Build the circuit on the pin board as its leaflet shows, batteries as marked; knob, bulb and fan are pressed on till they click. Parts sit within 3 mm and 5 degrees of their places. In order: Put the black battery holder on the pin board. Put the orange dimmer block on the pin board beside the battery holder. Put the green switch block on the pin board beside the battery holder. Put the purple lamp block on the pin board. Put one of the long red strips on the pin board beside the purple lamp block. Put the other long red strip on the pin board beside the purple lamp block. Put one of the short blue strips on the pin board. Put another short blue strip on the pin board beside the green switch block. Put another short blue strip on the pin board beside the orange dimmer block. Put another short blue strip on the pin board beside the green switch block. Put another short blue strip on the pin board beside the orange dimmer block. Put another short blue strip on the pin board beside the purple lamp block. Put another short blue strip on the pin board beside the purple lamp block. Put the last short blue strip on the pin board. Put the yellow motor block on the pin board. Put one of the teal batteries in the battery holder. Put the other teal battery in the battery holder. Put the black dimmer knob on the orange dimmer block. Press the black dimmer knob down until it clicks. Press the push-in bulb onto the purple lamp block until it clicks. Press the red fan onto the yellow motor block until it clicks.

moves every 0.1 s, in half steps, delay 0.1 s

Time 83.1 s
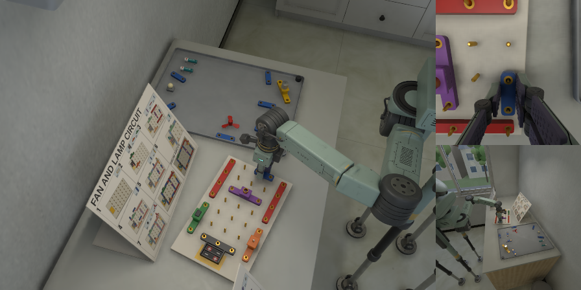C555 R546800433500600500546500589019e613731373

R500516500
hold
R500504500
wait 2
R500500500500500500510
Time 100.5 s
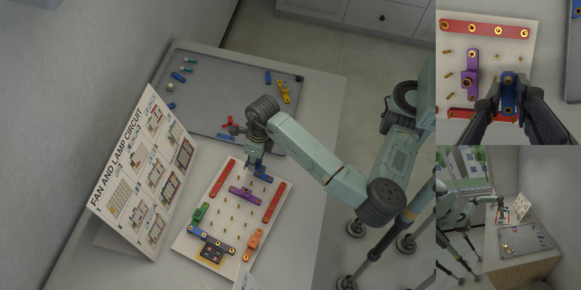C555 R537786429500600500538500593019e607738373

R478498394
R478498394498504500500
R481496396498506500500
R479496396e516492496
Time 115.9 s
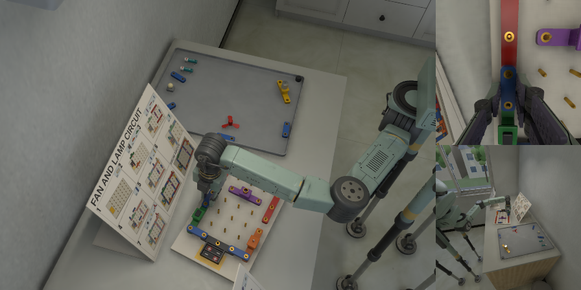C555 R505801410500600500589500455019e590750382

R500482500
R500468500
R500456500500500500506
R500450500
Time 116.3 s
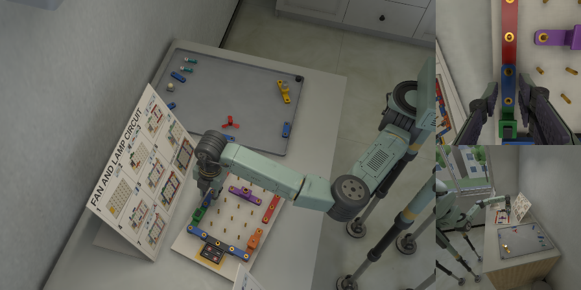C555 R505797410500600500589500455028e590748382

R500452500
R500472500
hold
hold
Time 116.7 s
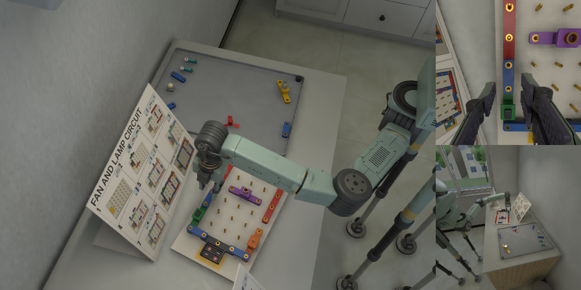C555 R505788410499600500589500455034e590743383

R500500500
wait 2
B501498500
B503493500
B507485500
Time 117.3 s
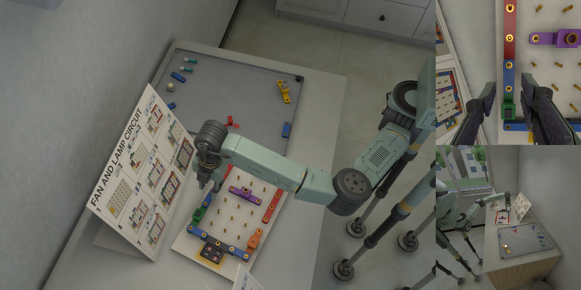C555 R505787411500600500589500455034e590743384

B510478500
B513471500
B515466500
B516463500
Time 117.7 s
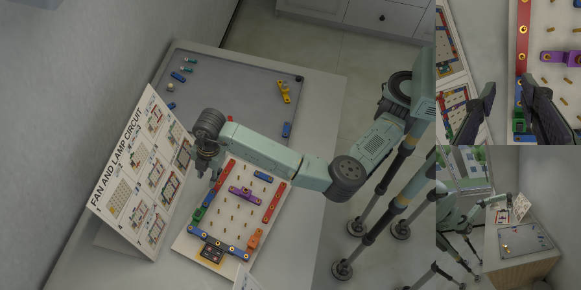C555 R503787422500600500589500455034e588743393

B517462500
B517462500
B516463500
B515466500
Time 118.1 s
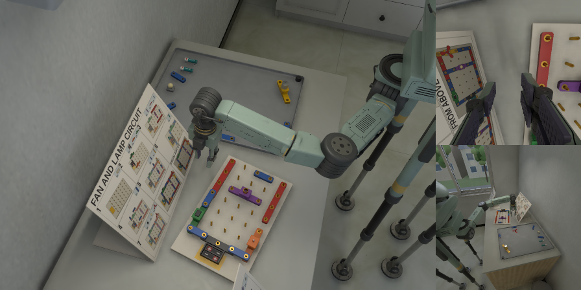C555 R500788440500600500589500455034e586743411

B512472500
B510478500
B506486500
B503493500
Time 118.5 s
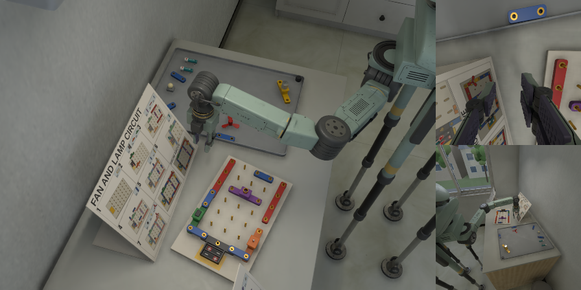C555 R499787453500600500589500455034e584743425

hold
hold
hold
hold
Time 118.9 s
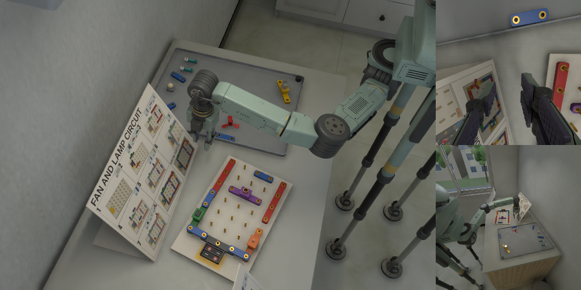C555 R499787453500600500589500455034e584743427

R503502528500504500500
R506506558500510500500
R503508580500514500500
R499510589500516500500
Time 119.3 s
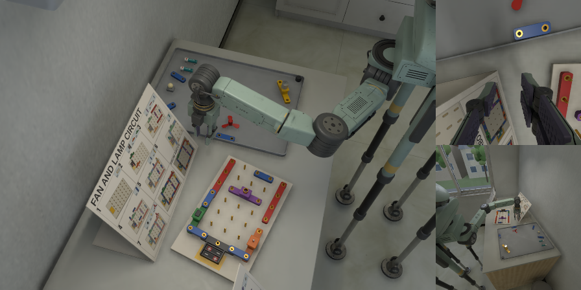C555 R499788462500600500587500450034e582743427

R489510591500518500500
R480510595500518500500
R468510588500516500500
R457512585502516500500
